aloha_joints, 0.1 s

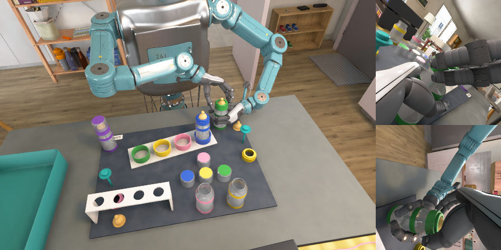R joints 91 11 -95 114 40 -50 1, 417 138 131, 60 16 -78, -26 97 0, 63, tips 15 8 125, 21 86 125, 4 86 125. L joints 42 55 -67 97 162 -38 -31, 406 101 69, -44 -89 -15, -90 44 0, 12, tips 16 -30 123, 21 -63 124, 5 -51 124. Torso joints 259. Base. Camera 1061 -136 734, -68 14 -72, 25 97 -5
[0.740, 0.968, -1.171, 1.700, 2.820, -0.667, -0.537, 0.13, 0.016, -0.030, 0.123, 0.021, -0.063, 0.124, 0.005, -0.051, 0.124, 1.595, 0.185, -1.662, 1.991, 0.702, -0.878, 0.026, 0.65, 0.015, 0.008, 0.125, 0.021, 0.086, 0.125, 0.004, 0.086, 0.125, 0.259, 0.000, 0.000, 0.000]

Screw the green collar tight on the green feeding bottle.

[0.739, 0.967, -1.171, 1.703, 2.819, -0.664, -0.537, 0.00, 0.019, -0.063, 0.107, 0.020, -0.042, 0.115, 0.005, -0.039, 0.116, 1.605, 0.189, -1.653, 2.016, 0.707, -0.897, 0.037, 0.66, 0.015, 0.007, 0.125, 0.021, 0.086, 0.125, 0.004, 0.086, 0.125, 0.259, 0.000, 0.000, 0.000]
